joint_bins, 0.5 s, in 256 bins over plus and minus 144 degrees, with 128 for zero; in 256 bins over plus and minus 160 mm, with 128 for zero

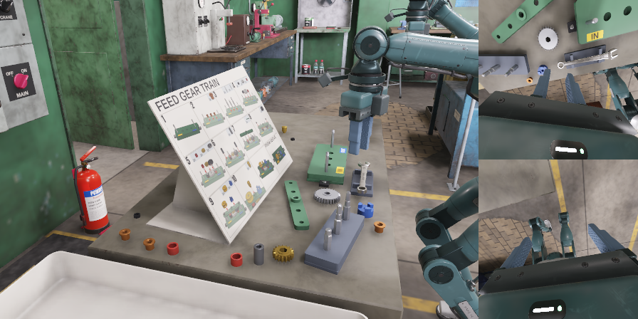R joints 129 40 -93 116 -54 97 -103, 328 -129 1084, 0 0 -100, 0 -100 0, 110. L joints 122 67 -117 69 -80 97 -27, 469 529 989, 0 0 -100, -45 -89 0, 31. Torso joints 315. Base. Camera 477 1305 1274, 29 -87 -39, -95 -31 -2

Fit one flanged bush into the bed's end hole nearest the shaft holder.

128 128 128 128 128 128 128 255 126 133 127 125 126 126 128 71 128 128 128 128
